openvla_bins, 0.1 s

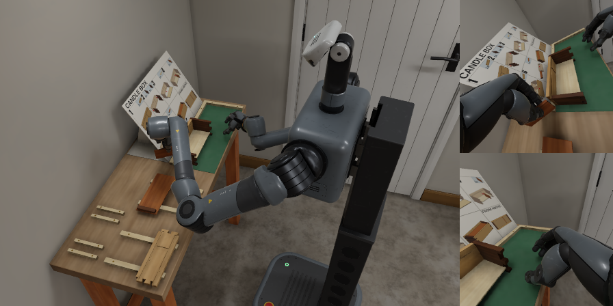R -10 -113 1717, -62 41 67, 21 -74 64, 44, tips 17 16 124, 26 77 124, 6 77 124, -13 40 66. L -237 -22 1520, 4 71 71, 22 68 -69, 2, tips 17 -37 124, 24 -56 125, 6 -55 125, -13 -42 57. Base. Camera 1162, -3 -72 -70

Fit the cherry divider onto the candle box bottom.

128 128 128 128 128 128 115 128 128 128 128 128 128 128 129 128 128 128 128 139 120 134 129 139 138 0 128 128 128 128 128 128 128 128 128 128 128 128 128 128 128
